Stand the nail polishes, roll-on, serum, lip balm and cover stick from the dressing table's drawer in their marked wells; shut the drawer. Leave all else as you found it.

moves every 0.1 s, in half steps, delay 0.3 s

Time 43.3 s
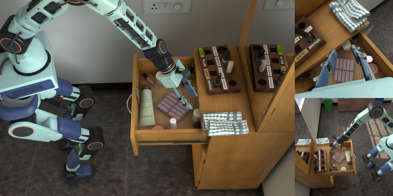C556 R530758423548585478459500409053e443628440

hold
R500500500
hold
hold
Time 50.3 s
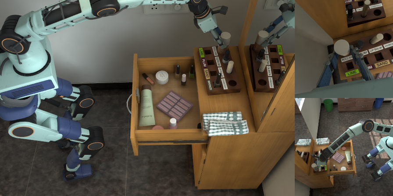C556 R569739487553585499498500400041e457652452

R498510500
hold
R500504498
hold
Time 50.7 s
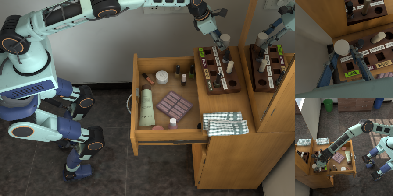C556 R569742487553585499498500400041e458653452

hold
R500502500500500500512
R500500500
hold
hold
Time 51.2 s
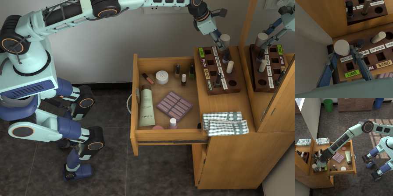C556 R569742487553585499498500400041e458653452

R500498500
hold
hold
hold
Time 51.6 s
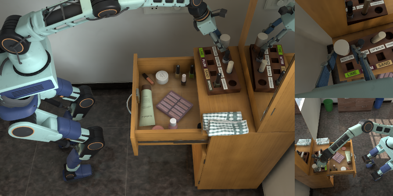C556 R569742487553585499498500400054e458653452

R485490499
R467480499
R439472493500494500500
R417478485500486500500
R406494473500476500500
R407512469500468502471
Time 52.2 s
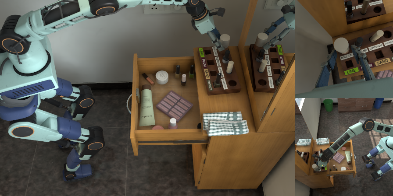C556 R566739487553585499498500400054e456648451

R416532469500464502500
R425544473500464502500
R434564477500464502500
R447578481500466502500
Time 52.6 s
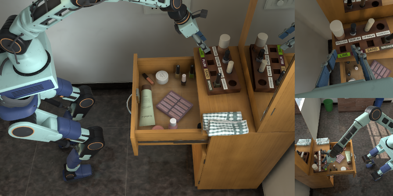C556 R547738482553584508515500401054e446632441

R456586485501468504500
R467582489500470502500
R478562492500478500500
R485538497500486500500
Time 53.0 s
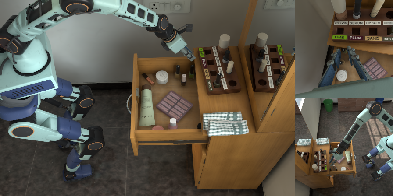C556 R533751477550584521540499408025e443632431

R492518500
R498506498
hold
hold
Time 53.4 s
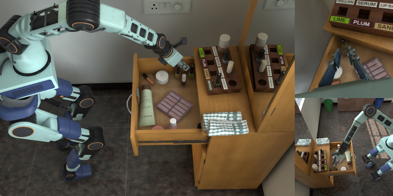C556 R528764476545585529555499416025e447640424

hold
hold
R514516507500498502500
R526534515
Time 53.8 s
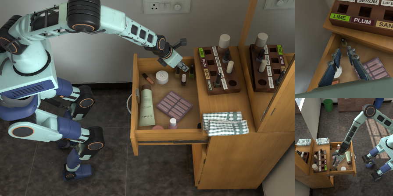C556 R528765475545585529555499417025e447641424

R535544519
R536540525
R531532520
R523522513
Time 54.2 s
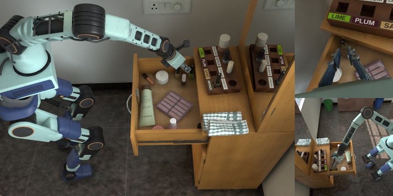C556 R531770477543585529556500417025e449647421

R512510508
hold
hold
hold
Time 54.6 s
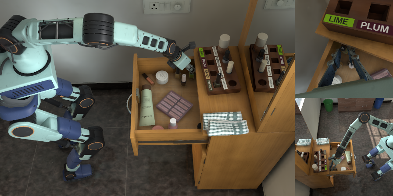C556 R537776481543585529556500417025e454657423

hold
R500500500500500500485
hold
hold
hold
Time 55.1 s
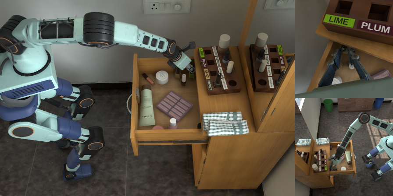C556 R537776481544585529556500417025e455657424

hold
hold
R489492498
R477482497
R472464496
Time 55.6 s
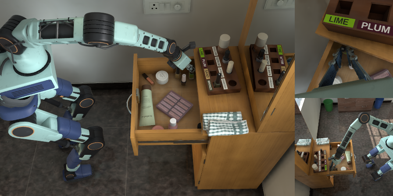C556 R537776481544585529556500417017e455657424

R475450497e477454491
R485428497e469456472
R496410499e464462459
R500402502e464470455
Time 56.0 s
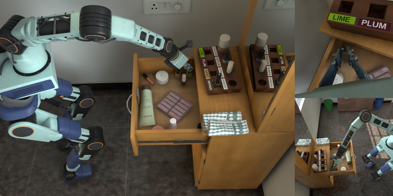C556 R534772481544585530556500417017e452651425

R504402501e465472462
R511400504502498502500e469474470
R520404506e479484478
R541420510502498500500
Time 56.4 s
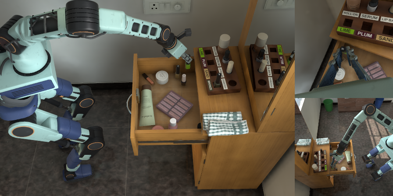C556 R532754480544585529556500417017e445641419

R564442513
R579470516500496500500
R579496516
R562510511
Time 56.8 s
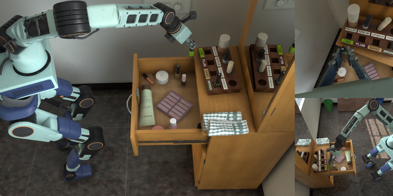C556 R536734481543585530556501417017e441638414

R536510507
R517506502
hold
hold
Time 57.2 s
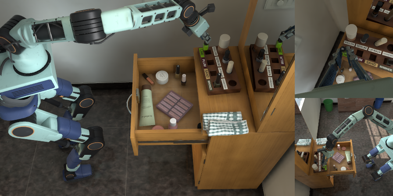C556 R552731484541586531558501418017e450649419

hold
hold
R500502498
R502506498500502500500
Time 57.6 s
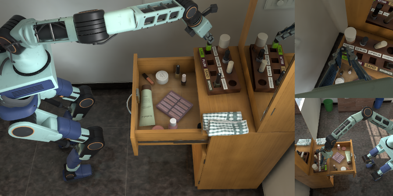C556 R554732484543585531558501418017e451650420

R501510496500504500500
R500512498
R500510500
R500510500
R500512500
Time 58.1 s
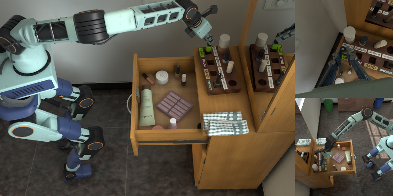C556 R554733484543585530556501417017e451650421

R500512500
R500512500
R500510500
R500510500
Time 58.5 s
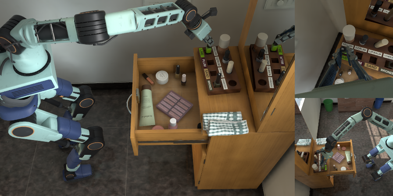C556 R554735484543585530556501417017e451651421

R500512500
R500510500
R500506500
hold
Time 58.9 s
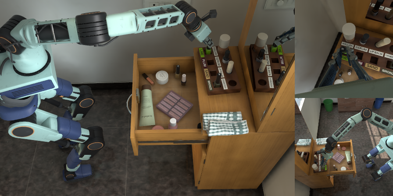C556 R554738484543585530556501417017e452652421

hold
R500502500500500500513
R500500500
hold
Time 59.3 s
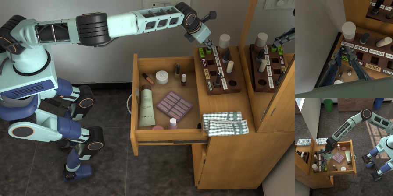C556 R554739484543585530556501417017e452653421

hold
hold
hold
hold
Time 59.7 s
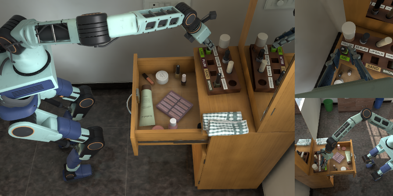C556 R554739484543585530556501417030e452653420

hold
R486488491
R473478477500502498503
R461472459500508498500
R458478446500516498500
R464490436499526496500
R471504431499534496500
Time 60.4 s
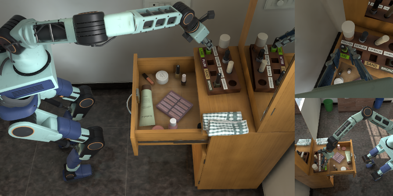C556 R551737481544585529556500417031e449649418

R475510430499538496500
R477510431497536495500
R477508431497536495500
R477508433499538494500
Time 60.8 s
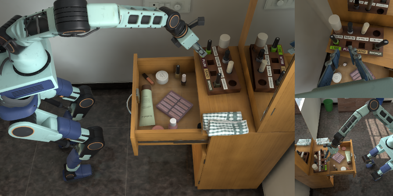C556 R543734468551583521540498408033e440635416

R478508435499536496500
R480504445497532497500
R479506441497532497500
R477508440499534494500
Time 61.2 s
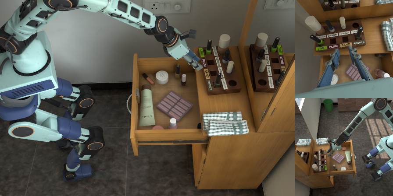C556 R538736454559581506514497401033e435622431

R475516434499538494500
R479522439499538494500
R481530449499536494500
R484534454499536494500
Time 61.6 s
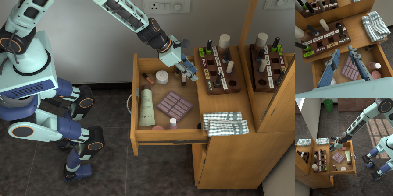C556 R533738441561579491490497401033e433617440

R485544458499538494500e530534489
R487552466497538495500e540544494
R489556470497536495500
R491560475499536494500
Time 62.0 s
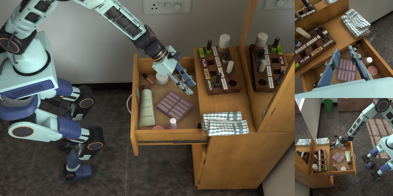C556 R529744429559576474463498407033e435621436

R496564472499534494500
R507562468499526496500
R514550468499518496500
R517534474
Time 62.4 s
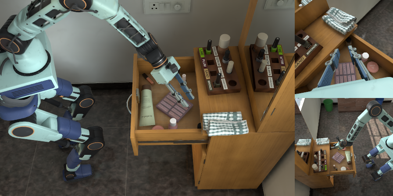C556 R526756422553573458438499421033e444631435

R515520483
R508508490
hold
hold
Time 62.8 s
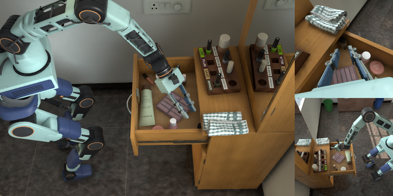C556 R529767416548572450428500431033e451643435

hold
R507512494498500498500
R514526487495500497500
R519538482493500495500
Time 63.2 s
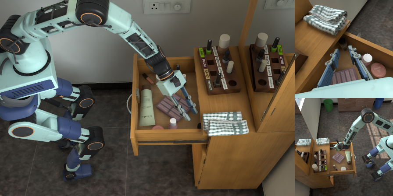C556 R530768414549572450428501431033e452644434

R522536479492500493500
R522534479
R520528479
R515522483
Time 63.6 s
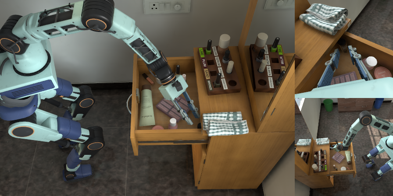C556 R533774411550569447428500431033e455650434

R512516487
R507508492
hold
hold
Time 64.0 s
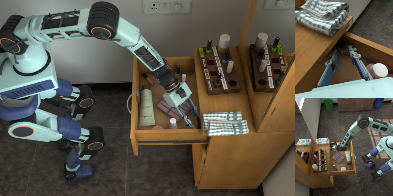C556 R537780407551567446428500431033e457657434

hold
R500500500500500498483
hold
hold
hold
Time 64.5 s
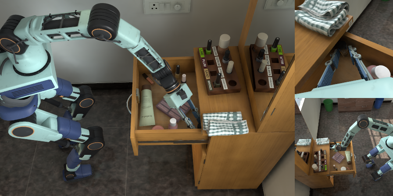C556 R538780407551567446428500431033e458659433

hold
hold
R483488508
R468474513
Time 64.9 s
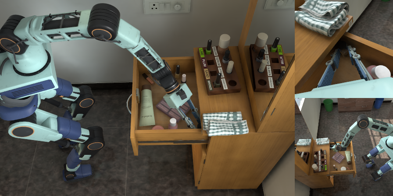C556 R538780407552567446428500431030e458659433

R457456518
R454444516
R472420510
R491398504
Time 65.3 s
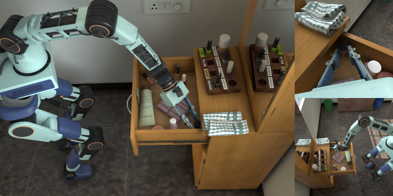C556 R533776409552567447428500431030e456655433

R500386500500498502500
R502384500500492502500
R504390501500480500500
R509400504500468500500
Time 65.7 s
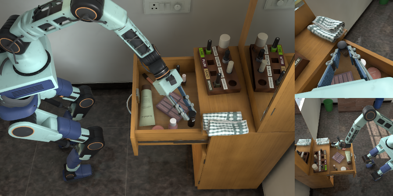C556 R528758411552567447428500430030e449639434

R523422513500462500500
R540442526500462500500
R565462543500462500500
R584478556500462500500
